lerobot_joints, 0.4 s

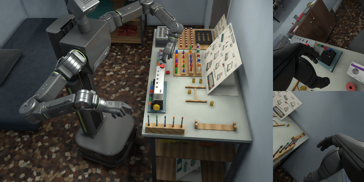R joints 133 104 -113 122 96 -54 -5, 442 -372 292, 31 14 -94, 85 40 34, 71, tips 13 -3 105, 20 81 105, 5 81 106, -8 34 56, -18 33 50. L joints 100 61 -107 98 130 -67 -75, 465 225 158, 0 0 -100, 18 98 -1, 44, tips 13 -11 104, 20 -68 105, 5 -68 105, -9 -34 55, -18 -34 49. Torso joints 701. Base. Camera 831 -978 1190, -31 62 -72, 92 38 -7
{"right_j1.pos": 133.1, "right_j2.pos": 103.9, "right_j3.pos": -113.3, "right_j4.pos": 121.9, "right_j5.pos": 96.5, "right_j6.pos": -54.2, "right_j7.pos": -5.3, "right_grip.pos": 89, "right_thumb_x.pos": 12.7, "right_thumb_y.pos": -2.8, "right_thumb_z.pos": 104.7, "right_index_x.pos": 20.0, "right_index_y.pos": 81.2, "right_index_z.pos": 105.2, "right_middle_x.pos": 5.1, "right_middle_y.pos": 81.4, "right_middle_z.pos": 105.7, "right_ring_x.pos": -8.4, "right_ring_y.pos": 34.1, "right_ring_z.pos": 55.7, "right_little_x.pos": -17.6, "right_little_y.pos": 32.9, "right_little_z.pos": 50.0, "left_j1.pos": 99.7, "left_j2.pos": 60.7, "left_j3.pos": -107.5, "left_j4.pos": 97.5, "left_j5.pos": 130.0, "left_j6.pos": -67.1, "left_j7.pos": -75.0, "left_grip.pos": 55, "left_thumb_x.pos": 13.1, "left_thumb_y.pos": -11.2, "left_thumb_z.pos": 104.2, "left_index_x.pos": 19.6, "left_index_y.pos": -67.8, "left_index_z.pos": 105.4, "left_middle_x.pos": 5.1, "left_middle_y.pos": -67.8, "left_middle_z.pos": 105.2, "left_ring_x.pos": -8.7, "left_ring_y.pos": -34.1, "left_ring_z.pos": 54.9, "left_little_x.pos": -18.0, "left_little_y.pos": -33.6, "left_little_z.pos": 49.0, "t1.pos": 701.1, "forward.pos": 0.0, "left.pos": 0.0, "turn_left.pos": 0.0}

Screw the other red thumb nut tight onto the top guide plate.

{"right_j1.pos": 133.1, "right_j2.pos": 103.8, "right_j3.pos": -113.3, "right_j4.pos": 121.8, "right_j5.pos": 96.4, "right_j6.pos": -54.2, "right_j7.pos": -5.3, "right_grip.pos": 89, "right_thumb_x.pos": 12.6, "right_thumb_y.pos": -2.7, "right_thumb_z.pos": 104.7, "right_index_x.pos": 20.3, "right_index_y.pos": 82.0, "right_index_z.pos": 105.7, "right_middle_x.pos": 5.2, "right_middle_y.pos": 81.6, "right_middle_z.pos": 105.7, "right_ring_x.pos": -8.4, "right_ring_y.pos": 34.1, "right_ring_z.pos": 55.6, "right_little_x.pos": -17.4, "right_little_y.pos": 32.9, "right_little_z.pos": 50.1, "left_j1.pos": 90.3, "left_j2.pos": 65.7, "left_j3.pos": -110.0, "left_j4.pos": 97.7, "left_j5.pos": 124.5, "left_j6.pos": -52.5, "left_j7.pos": -71.5, "left_grip.pos": 55, "left_thumb_x.pos": 13.2, "left_thumb_y.pos": -11.7, "left_thumb_z.pos": 104.4, "left_index_x.pos": 19.5, "left_index_y.pos": -67.7, "left_index_z.pos": 105.5, "left_middle_x.pos": 5.3, "left_middle_y.pos": -67.5, "left_middle_z.pos": 105.3, "left_ring_x.pos": -8.8, "left_ring_y.pos": -34.1, "left_ring_z.pos": 54.7, "left_little_x.pos": -17.3, "left_little_y.pos": -32.5, "left_little_z.pos": 49.6, "t1.pos": 701.1, "forward.pos": 0.0, "left.pos": 0.0, "turn_left.pos": 0.0}
